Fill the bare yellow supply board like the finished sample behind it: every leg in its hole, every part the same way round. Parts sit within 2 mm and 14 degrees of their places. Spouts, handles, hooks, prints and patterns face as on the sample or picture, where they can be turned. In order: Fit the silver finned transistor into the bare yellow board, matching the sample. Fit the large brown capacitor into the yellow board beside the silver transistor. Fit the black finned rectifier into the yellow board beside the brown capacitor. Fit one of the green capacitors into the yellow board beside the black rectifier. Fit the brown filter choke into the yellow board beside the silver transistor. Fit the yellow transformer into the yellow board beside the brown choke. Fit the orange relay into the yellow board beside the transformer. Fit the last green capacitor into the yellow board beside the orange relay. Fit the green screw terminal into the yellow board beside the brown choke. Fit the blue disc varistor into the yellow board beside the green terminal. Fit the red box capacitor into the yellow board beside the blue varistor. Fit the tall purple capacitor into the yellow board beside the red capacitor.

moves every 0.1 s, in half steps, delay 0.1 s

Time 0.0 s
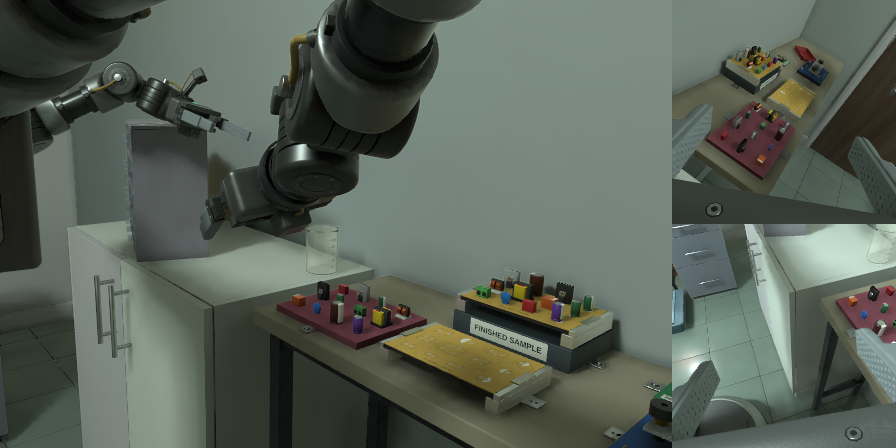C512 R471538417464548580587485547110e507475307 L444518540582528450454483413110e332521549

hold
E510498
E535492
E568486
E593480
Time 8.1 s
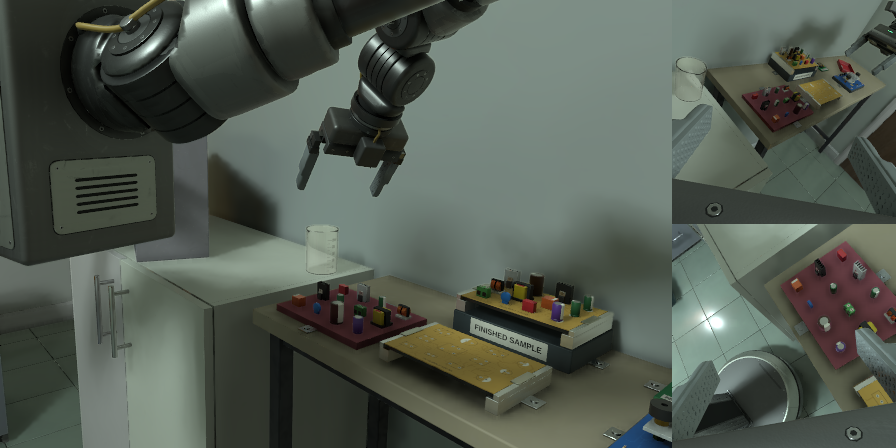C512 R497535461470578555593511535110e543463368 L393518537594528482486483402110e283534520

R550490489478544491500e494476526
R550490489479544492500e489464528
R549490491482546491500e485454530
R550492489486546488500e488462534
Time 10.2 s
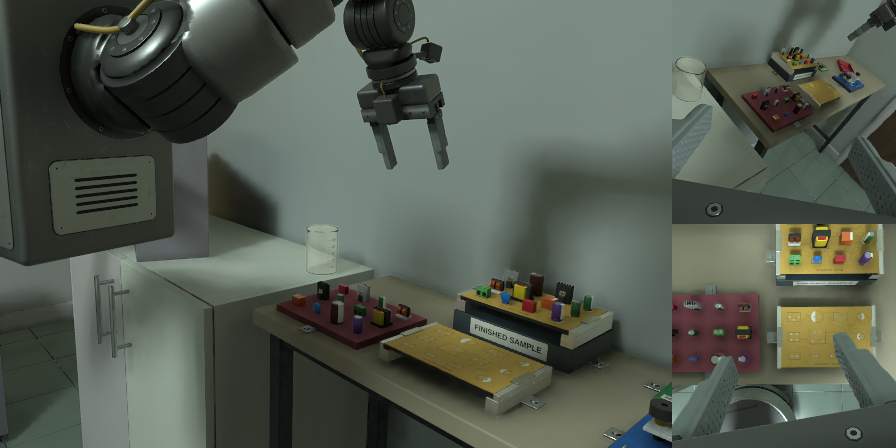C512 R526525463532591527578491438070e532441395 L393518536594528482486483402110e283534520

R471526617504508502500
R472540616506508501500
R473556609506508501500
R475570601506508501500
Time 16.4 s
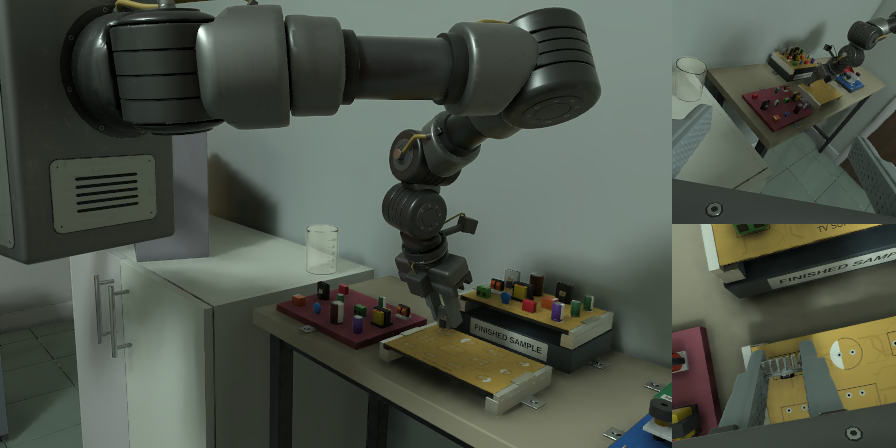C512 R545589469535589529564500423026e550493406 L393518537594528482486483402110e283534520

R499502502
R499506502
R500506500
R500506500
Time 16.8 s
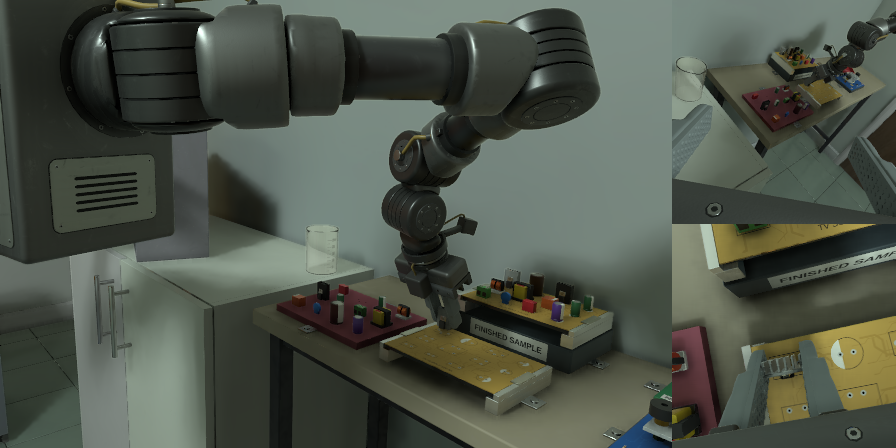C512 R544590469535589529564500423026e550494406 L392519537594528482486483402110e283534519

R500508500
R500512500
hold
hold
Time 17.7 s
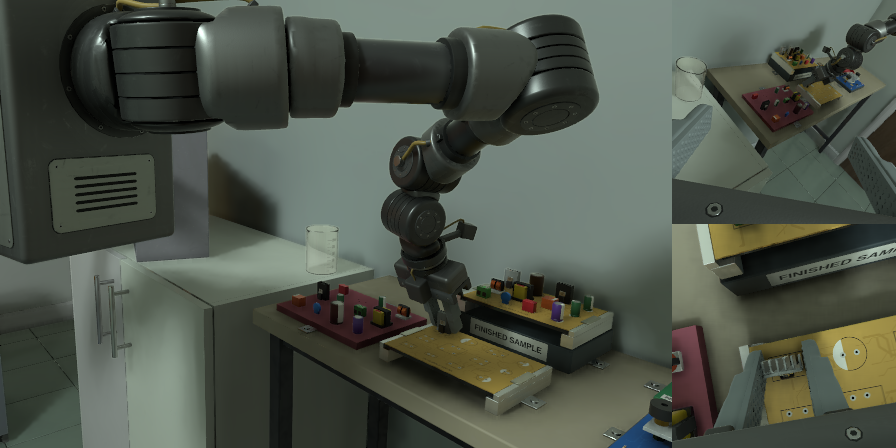C512 R544592469536589530564500423030e550495406 L392519537594528482486483402110e283534519

R500500500
hold
hold
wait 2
R500482500
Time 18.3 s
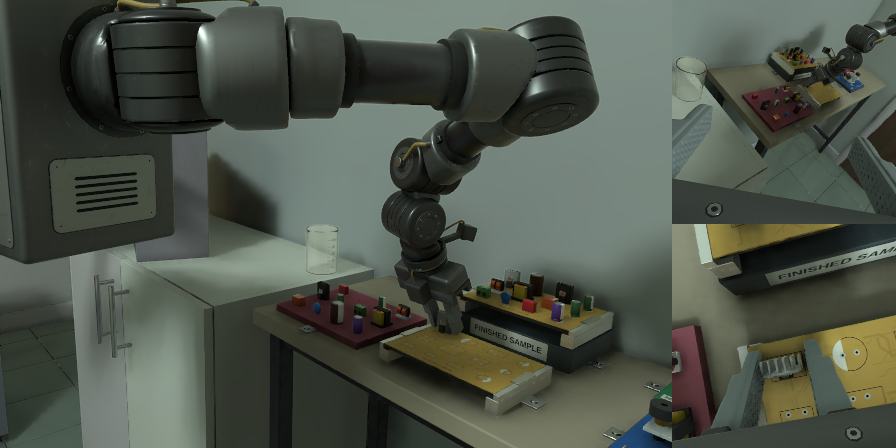C512 R545592469536589529564500423033e550495406 L393519537594528482486483402110e283534519

R497462501
R487444505501510507500
R471440510504524515500
R444450519506546525500
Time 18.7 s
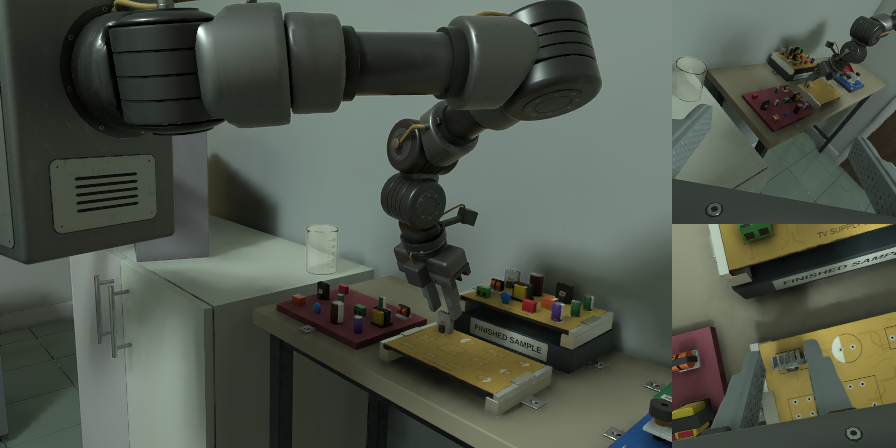C512 R543584469534590529560503420033e550491406 L393518537594528482486483402110e283534519

R421470528507566535500e477466573
R413486533506580538500
R416492530504584538500
R417498528500586536500
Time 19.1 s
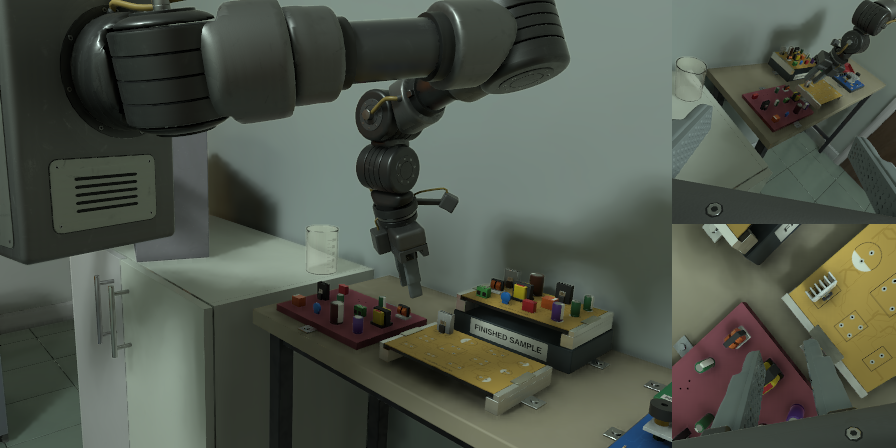C512 R527578475523595519515516402033e546484418 L392519537594528482486483402110e283534519

R421502525497586534500
R418506526494586530500e470508565
R417512528493584528500e470512561
R421518528492574521500
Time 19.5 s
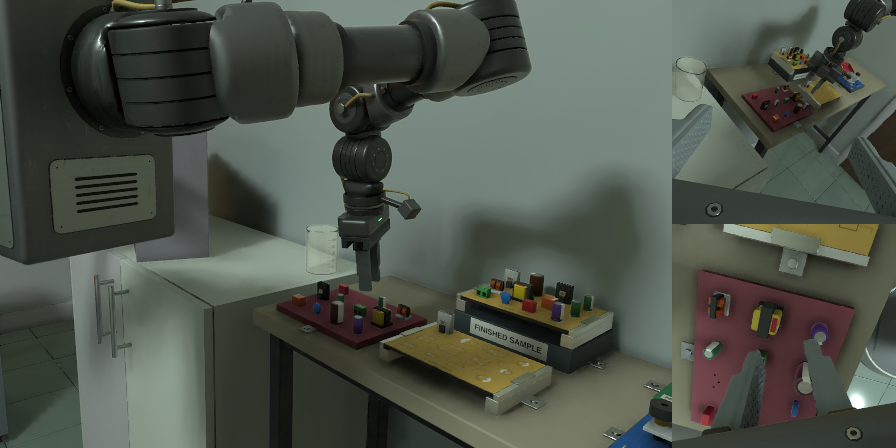C512 R510579480509599507453510412033e540485432 L393518537594528482486483402110e283534520

R433526523492560516500e470520552
R460532514495536511500e475510537
R484532505497518505500
R498522499
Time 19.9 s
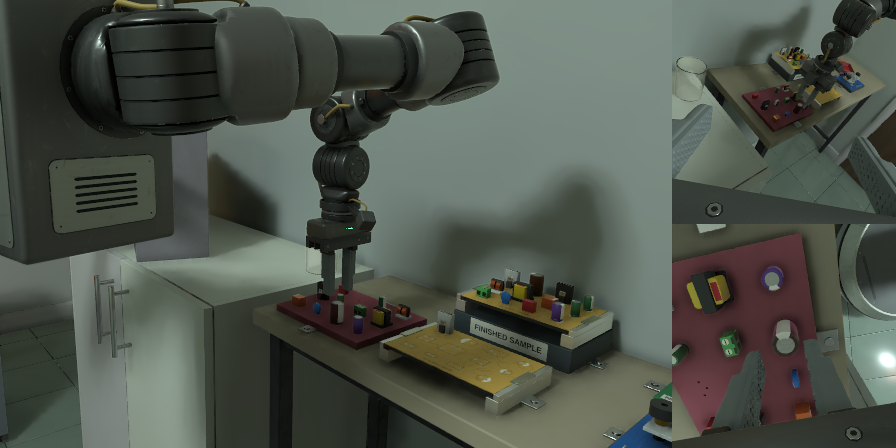C512 R499583485501600501425501434033e534488442 L392519537594528482486483402110e283534520

hold
hold
hold
hold
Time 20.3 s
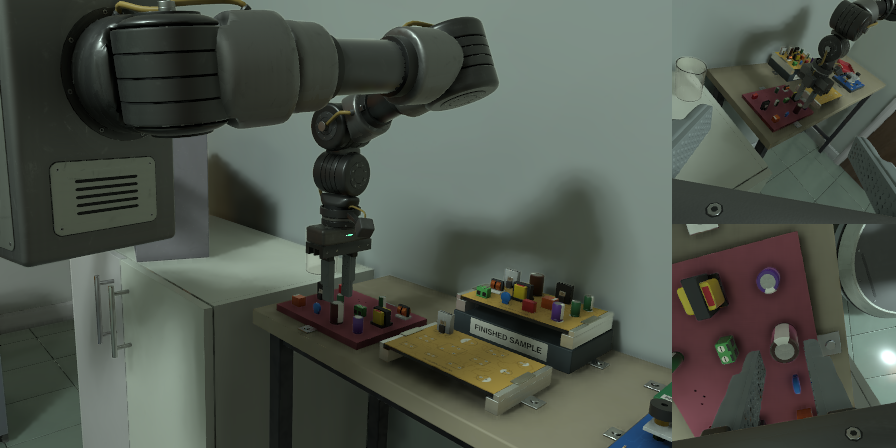C512 R499586485500600500423500436033e534490443 L393518537594528482486483402110e283534520

R500510500
R500520500
R501528498
R500528500
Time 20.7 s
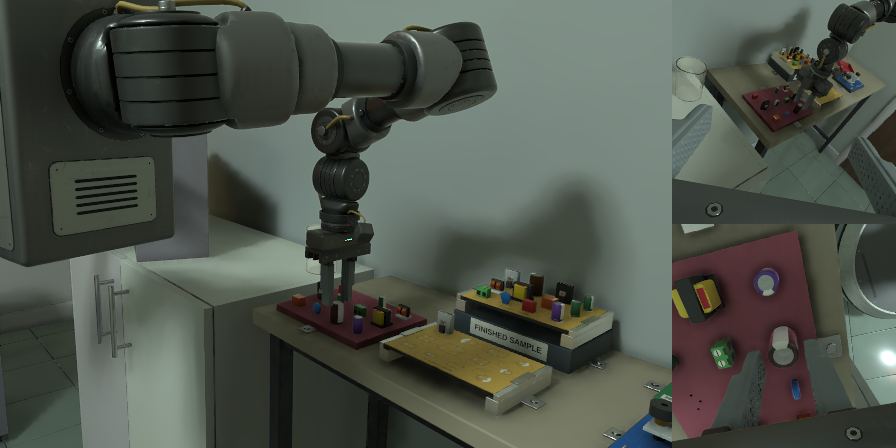C512 R499588485500600500423500436033e534491443 L392519537594528482486483402110e283534520

R500530500
R500528500
R500524500
R500518500
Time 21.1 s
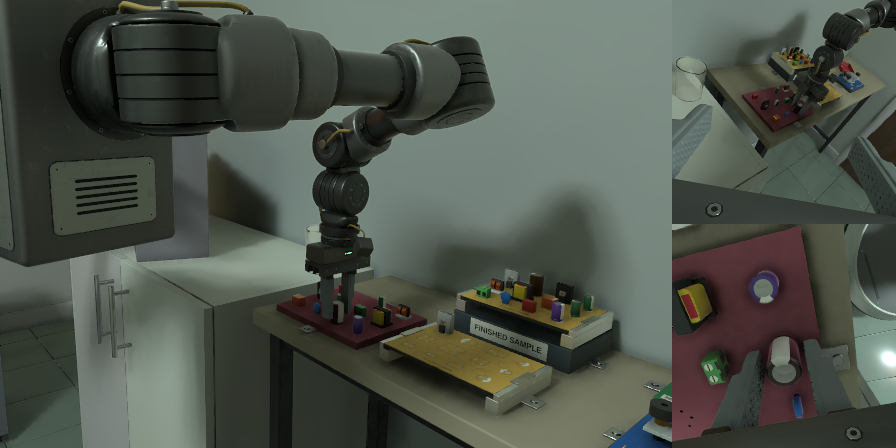C512 R499595485500600500423500436033e533496444 L392519537594528482486483402110e283534520

R500510500
hold
R501500498
hold
hold
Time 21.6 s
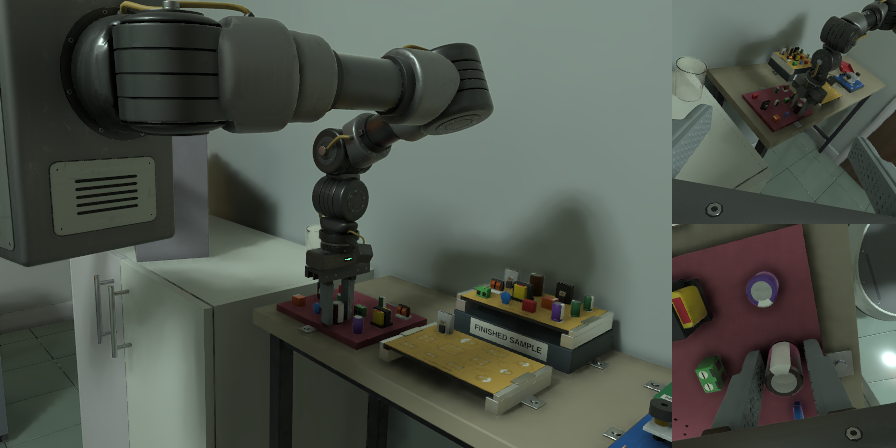C512 R499597485500600500424500436033e533498444 L392519537594528482486483402110e283534520

R500500500500500500486
hold
hold
hold
hold
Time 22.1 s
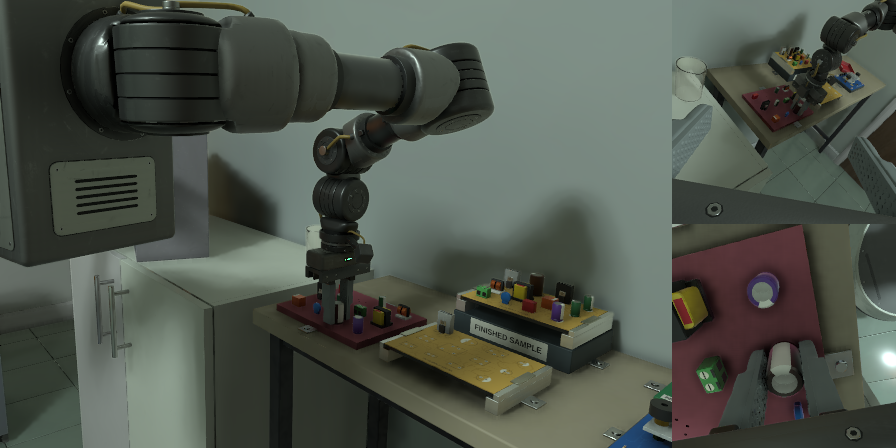C512 R499597485500600500424500436023e533498444 L393519537594528482486483402110e283534520

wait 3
R500484500
R500464500
R500440500e504454493
R504426497500496500500e504440488
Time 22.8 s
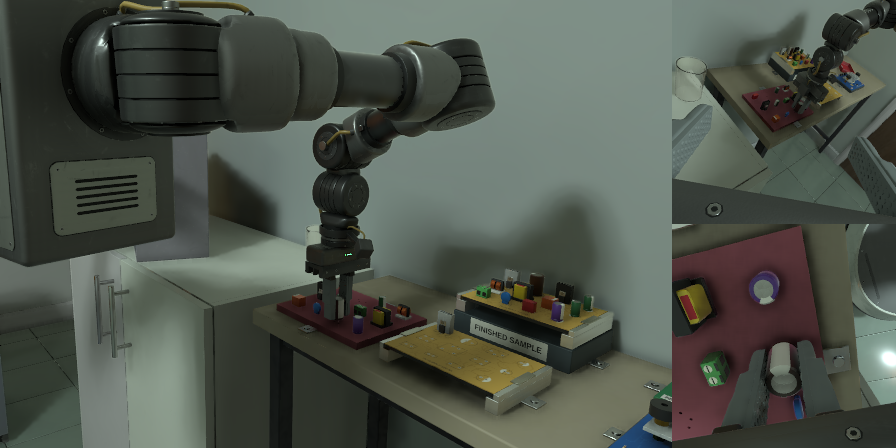C512 R499595485500600500424500436023e534495444 L393519537594528482486483402110e283534520

R519428489500470500500e510440476
R537442480500442500500e519450461
R551462474500424500500e523462453
R556478472498416499500e522472455
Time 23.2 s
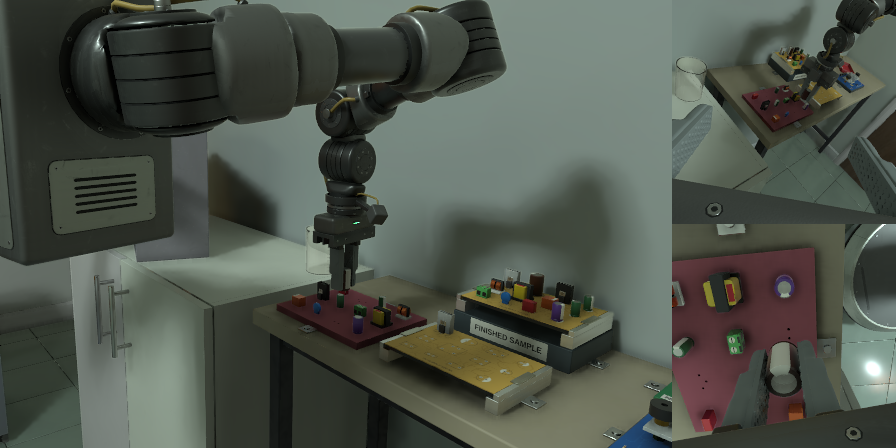C512 R502580483500600501438500422023e536484439 L392519537594528482486483403110e283534520

R556490472498412499500e518480460
R551494474498410499500e518482460
R548494475500412500500e514482462
R545494476500412500500
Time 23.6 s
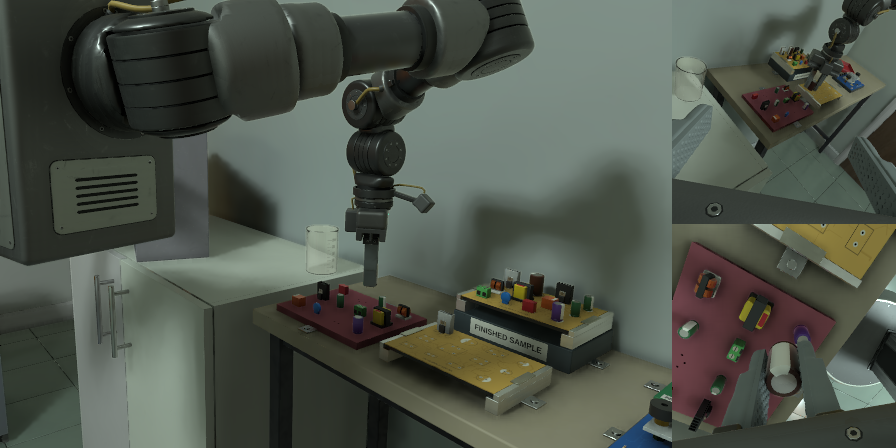C512 R514576477500600500495500400023e540479430 L393519537594528482486483403110e283534520

R547496476501412498500
R547500476501412498500
R547500476500412500500
R545500477498410499500
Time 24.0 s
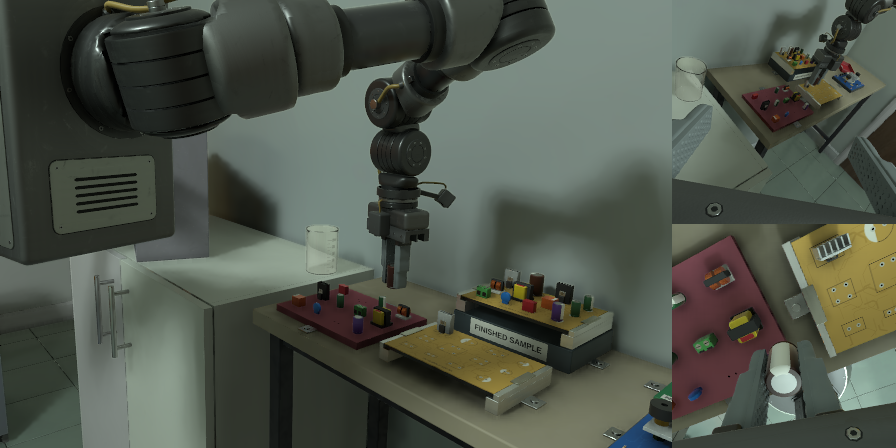C512 R522576473500600500547500412023e543477422 L392518537594528482486483402110e283534520

R545500477500412500500e512506466
R545502476500412500500
R546504474500412500500e513510464
R548506475499410497500e513512464
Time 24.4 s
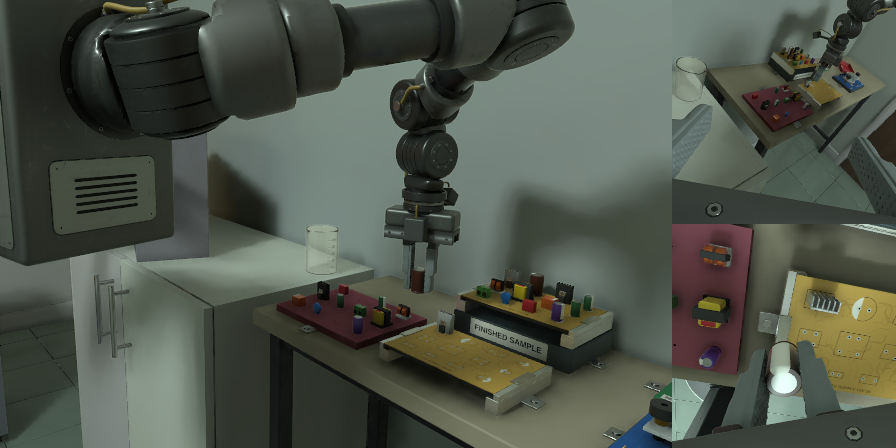C512 R532576467500600500593500463023e545477415 L392519537594528482486483403110e283534520

R551508474498412499500
R554510473498412499500e511518470
R554516473500414500500e511522468
R552526472500420500500e510522471
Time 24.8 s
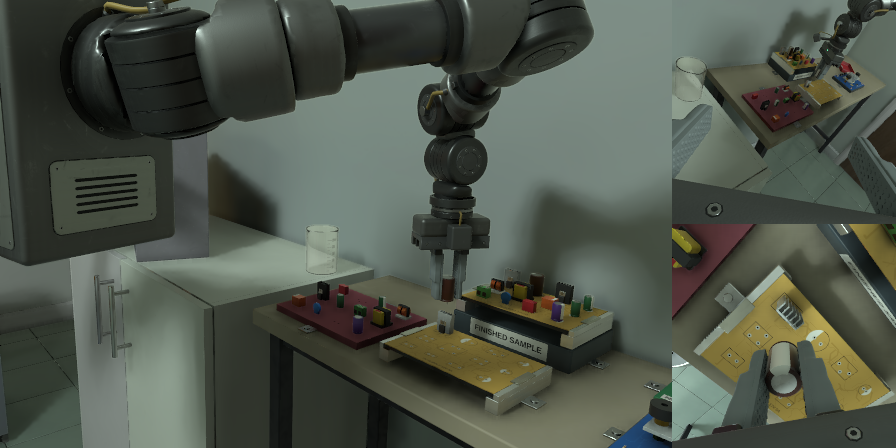C512 R543577462501600500597499525023e548480408 L393518537594528482486483402110e283534520

R538542481500442500500e508534484
R521554490500466500500e507546495
R506550496
R500536500501496498500
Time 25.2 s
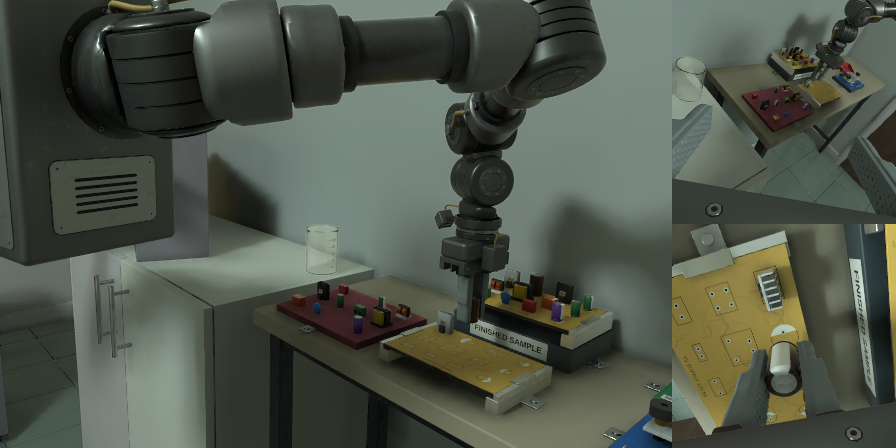C512 R551584458500600500579500561023e549487405 L393518537594528482486483402110e283534520

R499518502
hold
hold
R498500499
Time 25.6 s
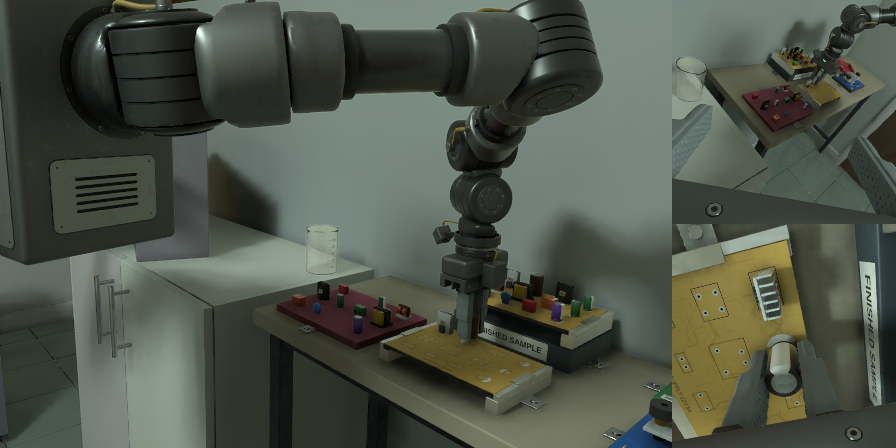C512 R551590458501600500577499564023e550490405 L393519537594528482486483402110e283534520

hold
R500502500499500502500
R500504500
R498506499
R498506499
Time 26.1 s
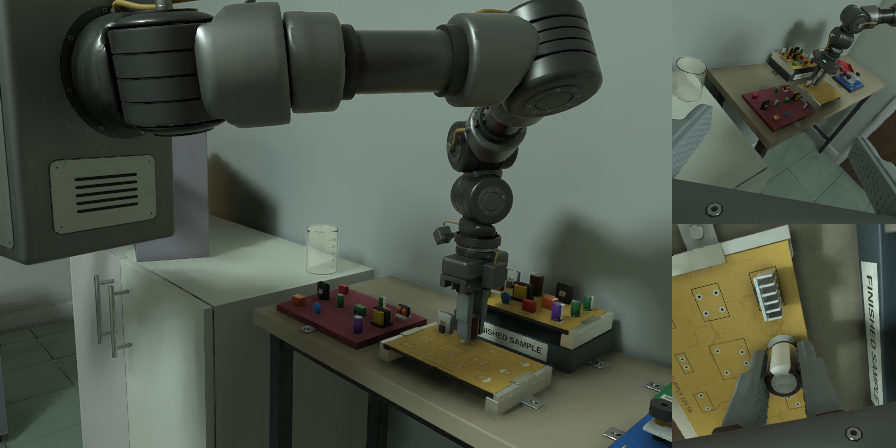C512 R551591458500600500577500564023e550490405 L393519537594528482486483402110e283534520

R500508500
R500510500
R500508500
R500504500
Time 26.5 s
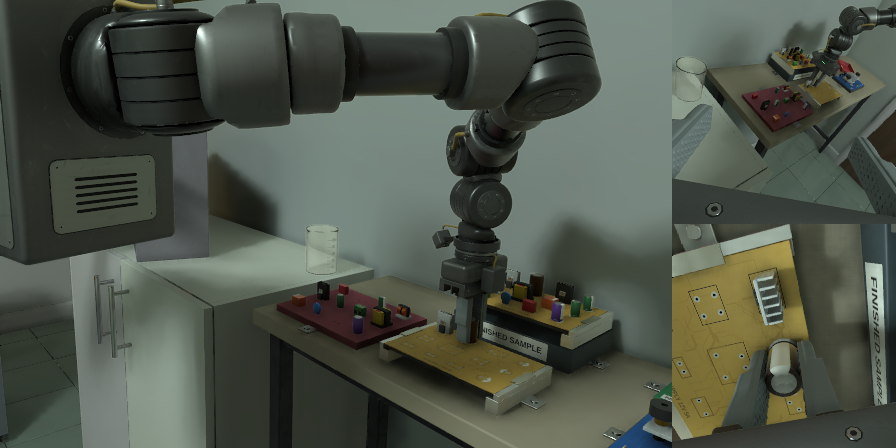C512 R551593458500600500577500564023e550491406 L393519537594528482486483402110e283534520

R500502500502500501500
hold
hold
R500502500500500500510
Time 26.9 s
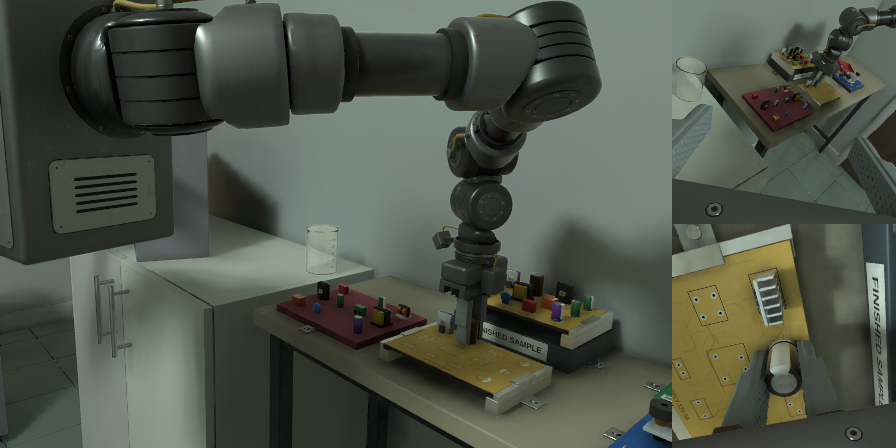C512 R551593458500600500577500564023e550492405 L392519537594528482486483402110e283534520

R500502500500500500507
hold
hold
hold
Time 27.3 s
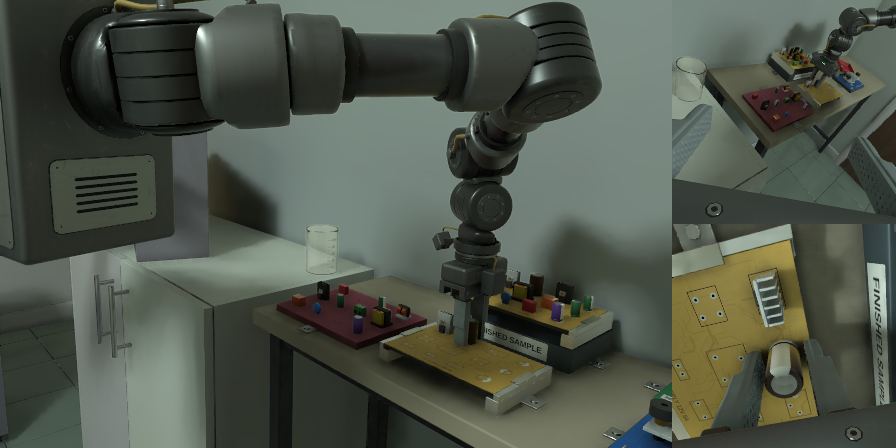C512 R551593458500600500577500564033e550492405 L393519537594528482486483402110e283534520

hold
hold
hold
R500482500500500500503
R500462500
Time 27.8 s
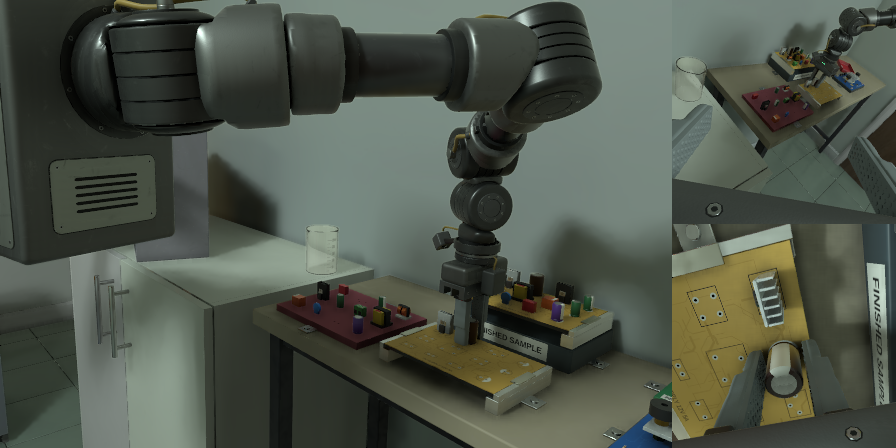C512 R551593458500600500577500564030e550492405 L393519537594528482486483402110e283534520

R496438504500504500500
R485428513501510498500
R460434540505528494500
R433452567509546491500
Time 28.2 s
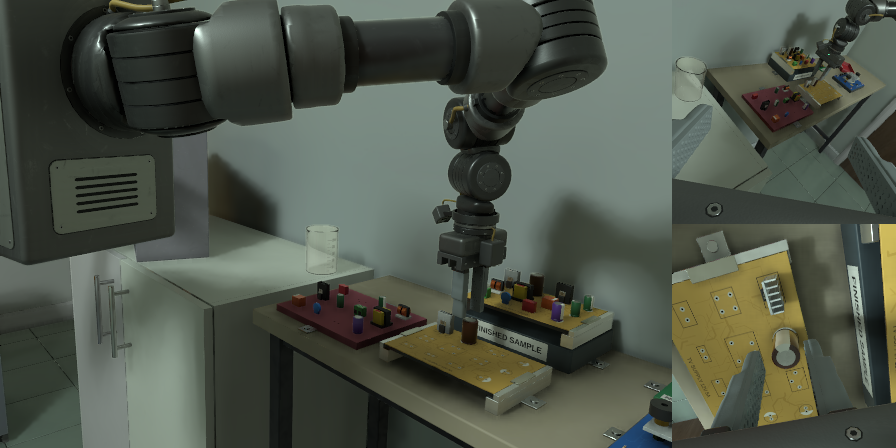C512 R549580460501600501580498560033e549486404 L393518537594528482486483402110e283534520

R417470586513558491500e481482571
R414482589516564490500
R412490588521570490500
R413496586524574492500
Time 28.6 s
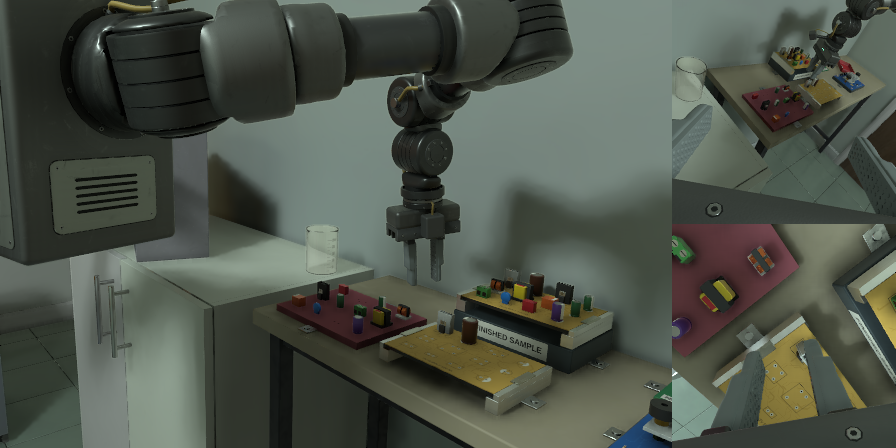C512 R532574477511599509597488522033e546482416 L393519537594528482486483402110e283534520

R415498585527576495500
R415502587529574496500e440492609
R415506587530572497500e427488611
R415508587532568498500e414486611
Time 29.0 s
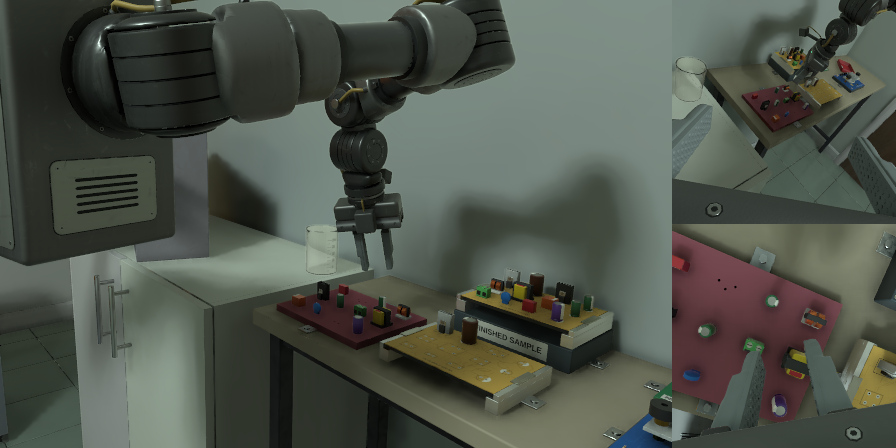C512 R515574495522596519594485468033e536483437 L393518537594528482486483402110e283534520

R416516585530564502500e404502609
R420522581528556503500e406518596
R435540564523542503500e423542576
R456552543517528502500
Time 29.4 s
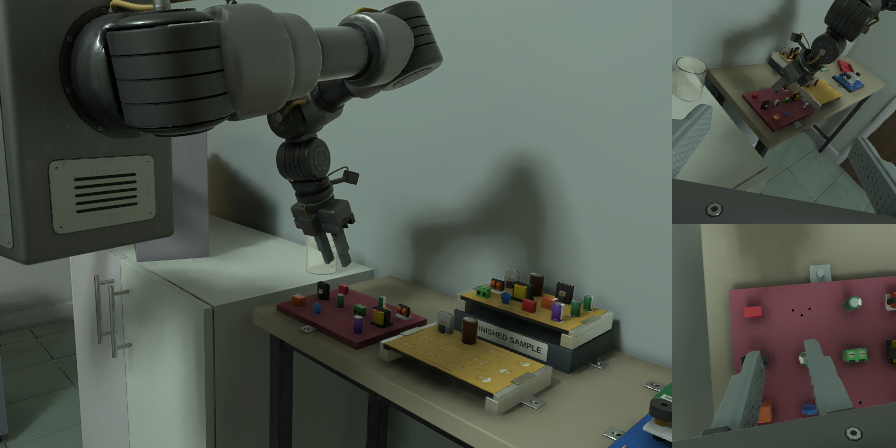C512 R498578512532591527571496430033e518483459 L392519537594528482486483402110e283534520

R480558522511514501500
R495554506504506500500
R503546499
R501538498
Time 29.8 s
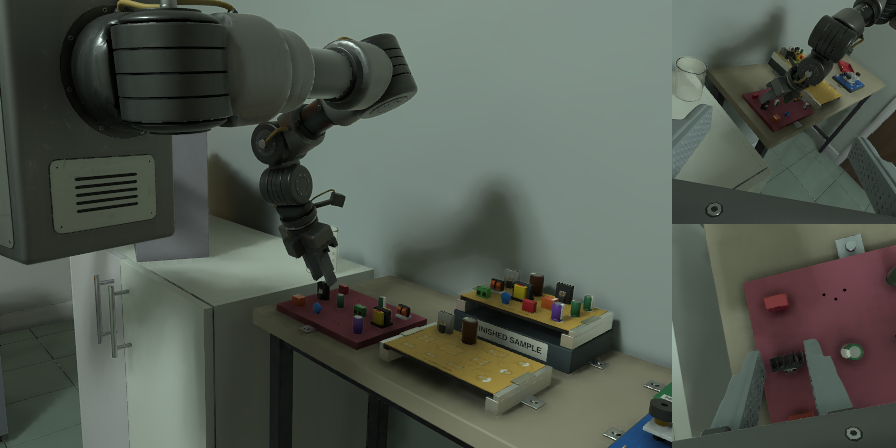C512 R494590516534589529564500423033e510493466 L393519537594528482486483402110e283534520

R501530498
R500522500
hold
hold
